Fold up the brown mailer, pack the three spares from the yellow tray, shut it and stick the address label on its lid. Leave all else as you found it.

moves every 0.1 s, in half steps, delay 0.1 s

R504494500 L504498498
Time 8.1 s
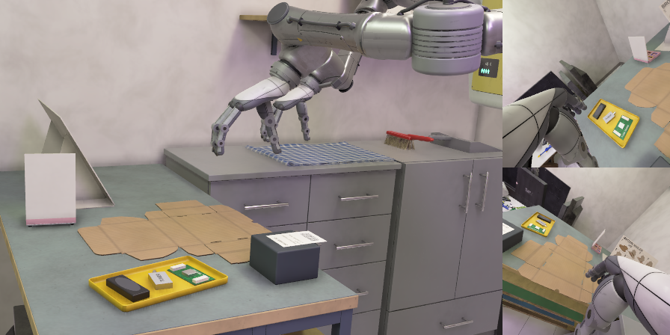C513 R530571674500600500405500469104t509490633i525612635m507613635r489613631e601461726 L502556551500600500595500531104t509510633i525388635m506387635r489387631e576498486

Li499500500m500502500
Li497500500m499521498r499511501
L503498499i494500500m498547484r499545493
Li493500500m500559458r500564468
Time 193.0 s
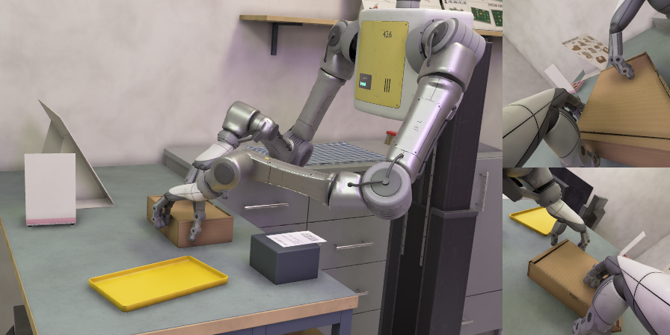C513 R480609645507600496415504447069t512508634i525594635m507593635r489594631e539591731 L463619605482597514587523457069t512492634i525407635m507406635r489406632e578578566

hold
R498490511 L500482496
R491468523m500499500e475488510 L500458484
R477450538498486503500m500500499 L505440473e498486476
R468446553493464512500m500502499 L514432469e504484470
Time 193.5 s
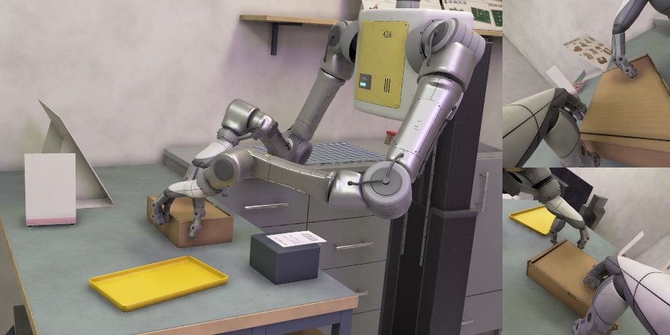C513 R478605648507600497416504446068t512508634i525594635m506592636r489594631e536589735 L462614602482597514587523457069t512492634i525407635m507406635r489406632e578577562

R458454568490448517500m500502500 L529432476502496501500
R450458582489442519500 L541432483501492503500
R443462589486440519500 L559442496500484504500
R442462591486440519500 L572450509498472508500
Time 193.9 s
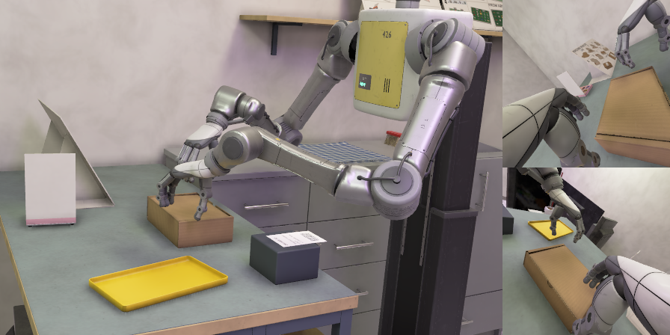C513 R470597660498600492437493423069t512508634i525594635m506594635r489594631e530581752 L467602598480597514588524459069t512492634i525407635m507406635r489406632e582576558

R441462593486440519500e469398612 L586458520498462511500
R439462592486440519500e467396592 L597462529497458512500
R439462592486442519500e465404568 L602464532497458512500
R438462591486442519500e464422539 L601466534497458512500
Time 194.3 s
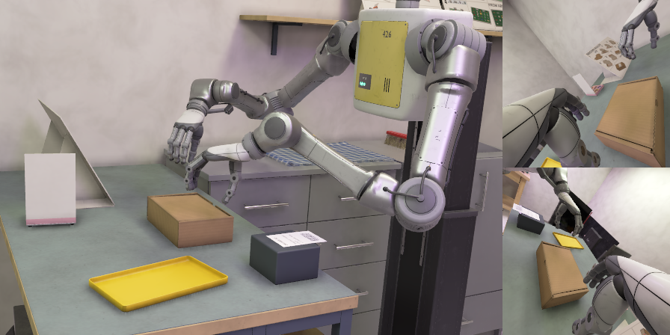C513 R456589681489597479483477404069t512508634i525594635m506594635r489594631e522556780 L486591601469595505594531484069t512492634i525407635m507406635r489406632e603590572

R452468567488456516500e471454513 L574474524499470509500
R477480530493478507500 L538488511500486504500
hold
hold
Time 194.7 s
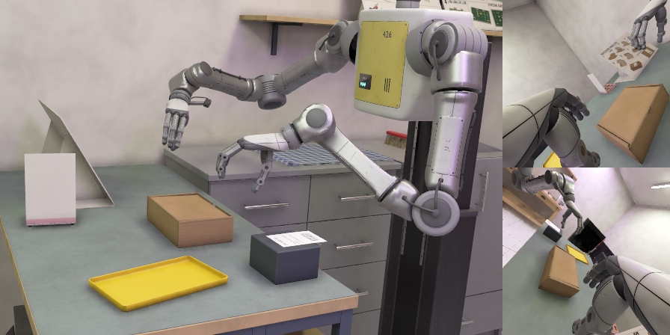C513 R448584692487594469509470405069t512508634i525594635m506594635r489594631e519550782 L498587605463593499593537500069t512492634i525407635m507406635r489406632e611595582

hold
hold
hold
R504496500 L503496502
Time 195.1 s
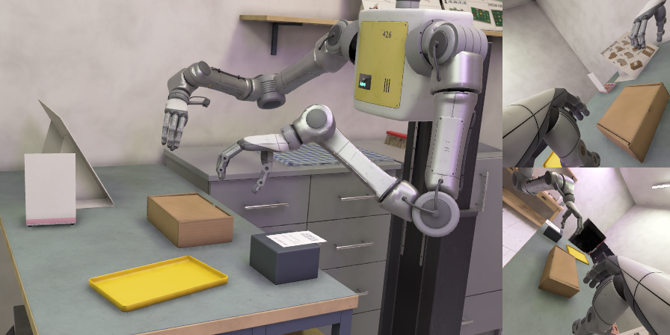C513 R448584691487594470509471405069t512508634i525594635m506594635r489594631e519550782 L498587605463593499593537500069t512492634i525407635m507406635r489406632e611595582

hold
hold
hold
B496499499
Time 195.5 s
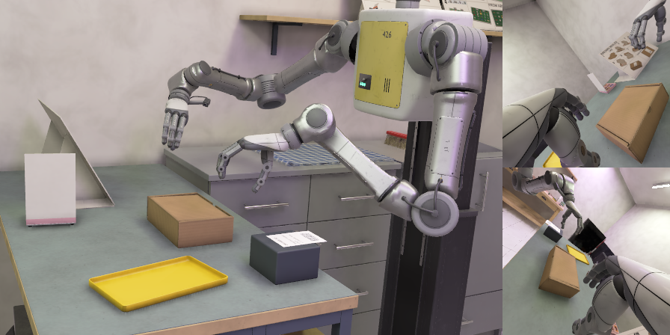C513 R448584692487594470509471405069t512508634i525594635m506594635r489594631e519550782 L498587605464593499593536500069t512492634i525407635m507406635r489406632e611595582

B485495496
B471490491
B458486487
B448483484
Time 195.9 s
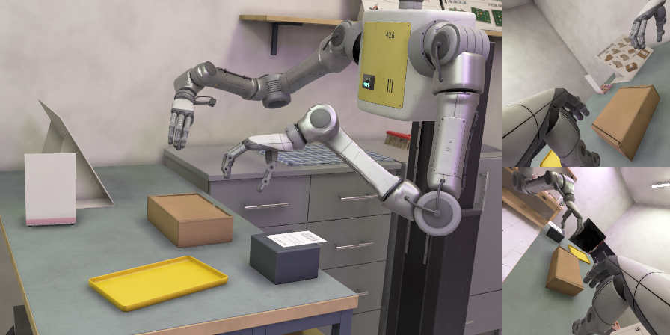C513 R456584702487595470507471405069t512508634i525594635m506594635r489594631e531550792 L505587615464593500593536498069t512492634i525407635m507406635r489406632e618595590

B442482483
B442482483
B447483484
B456485487
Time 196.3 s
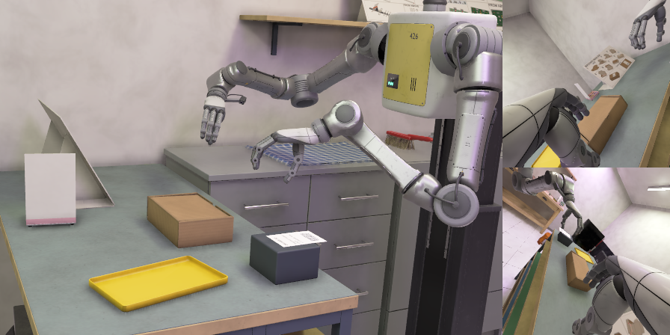C513 R476584724485594470503470405069t512508634i525594635m506594635r489594631e550550806 L521586635463593501593537494069t512492634i525407635m507406635r489406632e629595601

B468490491
B483495495
hold
hold
